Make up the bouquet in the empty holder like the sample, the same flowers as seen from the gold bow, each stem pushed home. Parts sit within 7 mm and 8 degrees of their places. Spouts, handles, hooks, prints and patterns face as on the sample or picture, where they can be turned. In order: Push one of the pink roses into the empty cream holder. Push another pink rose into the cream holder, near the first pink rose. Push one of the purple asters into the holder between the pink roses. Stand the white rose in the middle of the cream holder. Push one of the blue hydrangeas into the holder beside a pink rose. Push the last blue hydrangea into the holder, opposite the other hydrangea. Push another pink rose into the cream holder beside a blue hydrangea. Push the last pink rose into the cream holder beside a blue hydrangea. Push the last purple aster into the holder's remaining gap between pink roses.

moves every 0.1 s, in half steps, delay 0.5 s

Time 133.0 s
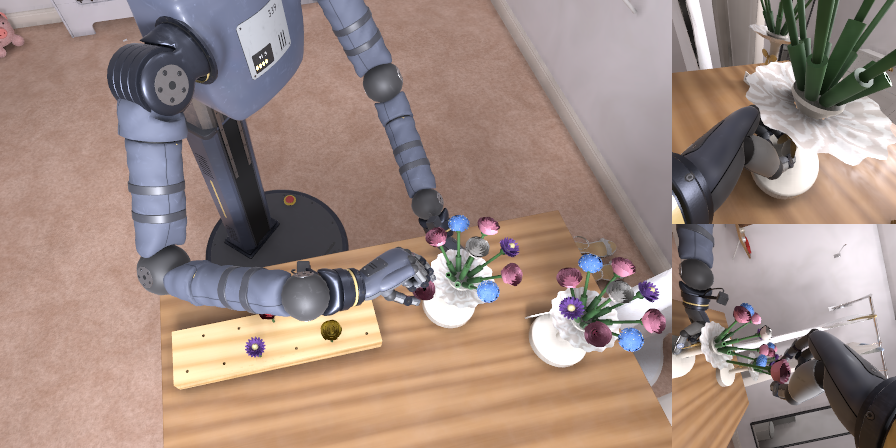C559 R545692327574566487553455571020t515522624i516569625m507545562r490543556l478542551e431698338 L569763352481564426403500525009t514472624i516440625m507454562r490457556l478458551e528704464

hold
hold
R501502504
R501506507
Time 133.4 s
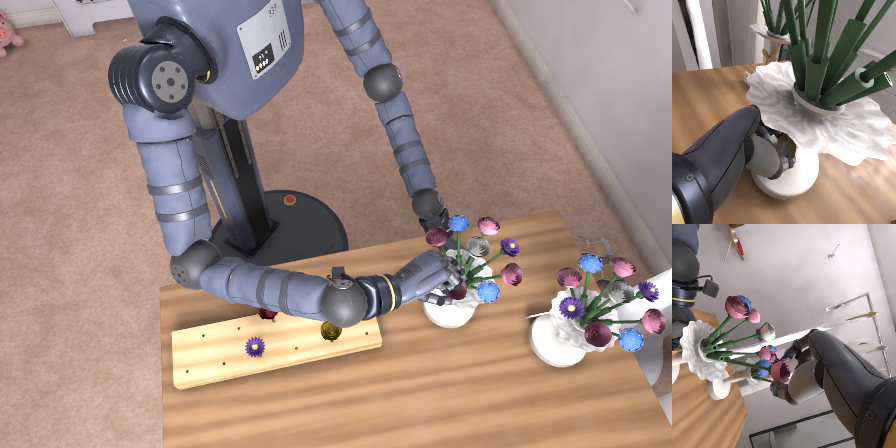C559 R555699330576565490551451570020t515522624i516569625m507545562r490543556l478542551e438701342 L570763352481564426403500525009t515472624i516440625m507454562r490457556l478458551e528704464

R501508507
R501508507
hold
hold
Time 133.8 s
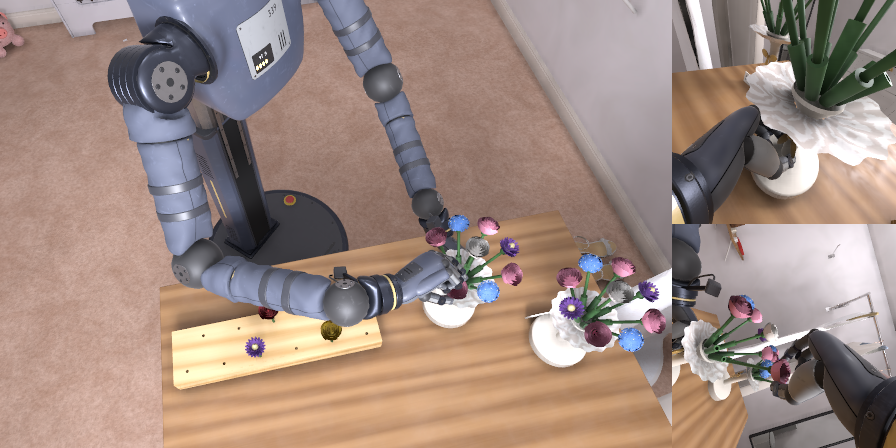C559 R556699331576564490551451570020t515522624i516569625m507545562r490543556l478542551e438701342 L570763352481564426403500525009t515472624i516440625m507454562r490457556l478458551e528704464

hold
R501504501501500499500t503514497i501487497m500500501
R503508503503500500500t503519495i502483495
R503514506503500500500i502483495
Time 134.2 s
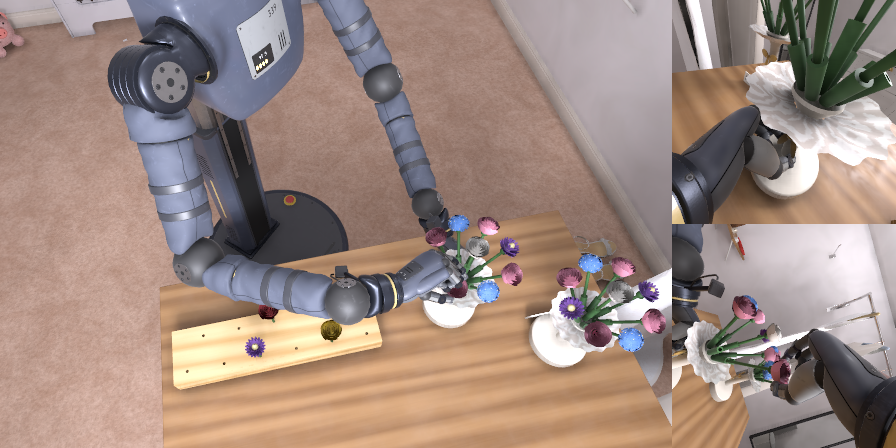C559 R556701332576564490551451570020t515522624i516569625m507545562r490543556l478542551e438702343 L570763352481564426403500525009t515472624i516440625m507454562r490457556l478458551e528704464

R506520509503498500500t503521495i502481495
R507526510m500500499
R507526513i503481495
R507526516
R507526513
